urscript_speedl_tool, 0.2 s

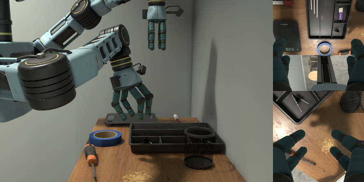R -4 209 824, 26 96 -3, 74 -22 -64, 46, tips 19 -31 131, 19 31 131, -19 31 131, -19 -31 131. L 69 20 1035, 0 100 0, 0 0 -100, 112, tips 19 66 131, 19 -66 131, -19 -66 131, -19 66 131. Camera 1250, 0 17 99, 100 1 0

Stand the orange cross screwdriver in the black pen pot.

speedl(in_tool([-0.051, -0.099, -0.006, 0.16, -0.10, -0.73]), a=5) # right
rq_move(149) # right
set_thumb([0.000, -0.001, 0.005]) # right
set_index([0.000, 0.000, 0.000]) # right
set_middle([0.000, 0.000, 0.000]) # right
set_ring([0.000, 0.000, 0.000]) # right
speedl(in_tool([0.000, 0.000, 0.000, 0.00, 0.00, 0.00]), a=5) # left
rq_move(0) # left
set_thumb([0.000, 0.000, 0.000]) # left
set_index([0.000, 0.000, 0.000]) # left
set_middle([0.000, 0.000, 0.000]) # left
set_ring([0.000, 0.000, 0.000]) # left
